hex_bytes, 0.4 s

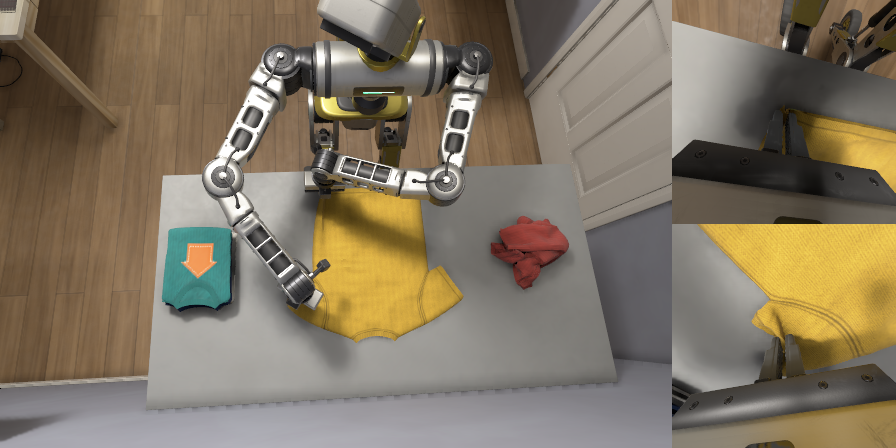R -52 1087 90, -1 100 0, 86 0 -51, 7. L 6 1087 388, -1 100 0, 100 1 5, 6. Base. Camera 1902, 4 96 26, 100 -4 0

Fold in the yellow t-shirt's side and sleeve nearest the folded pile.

80A82B801800800800EDD7FF83380C800800800EE7800800800
